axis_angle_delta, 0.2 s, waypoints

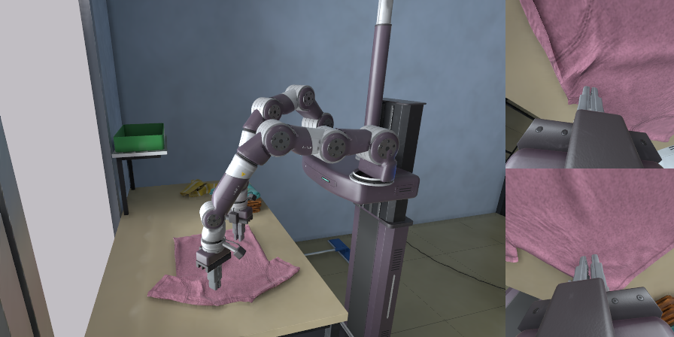R 432 -50 42, -1 -1 -100, 75 -66 0, 9. L 561 193 39, 1 1 -100, -81 -59 -1, 3. Base. Camera 655 963 639, -25 -92 -30, -96 26 0

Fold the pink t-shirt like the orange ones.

right position: -0.1 -0.6 0.7; rotation: -0.02 -0.06 1.00 7.0; gripper: 1.5
left position: -1.5 -0.3 0.8; rotation: 0.00 0.01 -1.00 7.5; gripper: 1.2
base: 0.0 0.0 0.0
